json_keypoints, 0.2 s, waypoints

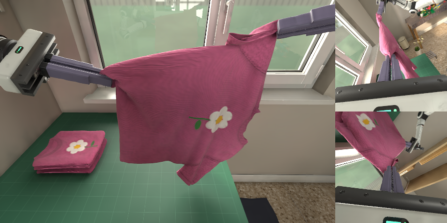R 476 -214 1283, 34 90 -27, -56 43 71, 3. L 480 132 1184, 11 -95 -30, -91 2 -41, 4. Base. Head 0 35. Camera 158 0 1321, 82 0 -57, 0 -100 0
{"right": {"points": [435.0, -321.8, 1314.9, 482.6, -218.7, 1274.6, 469.8, -209.0, 1290.6]}, "left": {"points": [466.4, 245.9, 1220.4, 469.2, 132.5, 1179.4, 491.1, 132.1, 1189.2]}, "base": [0.0, 0.0, 0.000], "head": [-0.001, 0.612]}

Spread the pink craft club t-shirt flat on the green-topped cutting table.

{"right": {"points": [436.1, -322.0, 1315.5, 481.8, -217.9, 1275.8, 470.4, -209.5, 1290.0]}, "left": {"points": [466.8, 246.1, 1220.5, 471.4, 132.8, 1180.0, 489.7, 132.5, 1188.0]}, "base": [-0.1, 0.0, 0.000], "head": [-0.001, 0.610]}
